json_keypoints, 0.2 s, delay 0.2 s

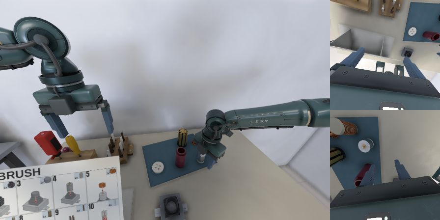R 397 -226 108, 1 1 -100, -92 -39 -1, 54. L 384 162 331, 0 0 -100, 0 -100 0, 110. Base. Head -9 29. Camera 119 -14 529, 86 -13 -49, -15 -99 0
{"right": {"points": [395.6, -227.3, 227.8, 430.5, -211.8, 108.2, 362.9, -240.7, 107.3]}, "left": {"points": [383.6, 162.1, 451.4, 383.9, 97.0, 331.4, 383.7, 227.0, 331.3]}, "base": [0.0, 0.0, 0.000], "head": [-0.151, 0.514]}

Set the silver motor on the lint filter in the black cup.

{"right": {"points": [467.5, -256.3, 222.5, 504.5, -245.7, 103.1, 433.5, -264.8, 102.0]}, "left": {"points": [383.8, 162.1, 451.4, 384.1, 97.0, 331.5, 383.9, 227.0, 331.4]}, "base": [-0.2, -0.1, 0.000]}
